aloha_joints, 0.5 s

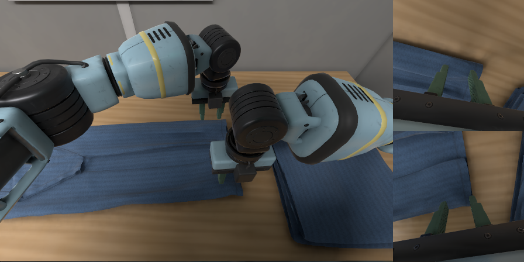R joints 106 30 -82 124 81 -97 88, 384 -83 854, 0 1 -100, 8 -100 -1, 40. L joints 115 0 -87 64 80 -89 68, 578 -42 856, 6 1 -100, 8 -100 0, 38. Torso joints 362. Base. Head 0 52. Camera 205 0 1256, 62 0 -79, 0 -100 0
[2.005, -0.006, -1.512, 1.115, 1.400, -1.560, 1.194, 0.35, 1.857, 0.517, -1.425, 2.162, 1.408, -1.698, 1.535, 0.36, 0.362, 0.000, 0.000, 0.000, -0.001, 0.908]

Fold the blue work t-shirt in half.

[2.002, -0.097, -1.547, 1.017, 1.408, -1.523, 1.192, 0.35, 1.841, 0.509, -1.439, 2.179, 1.387, -1.691, 1.561, 0.36, 0.362, 0.000, 0.000, 0.000, -0.001, 0.908]
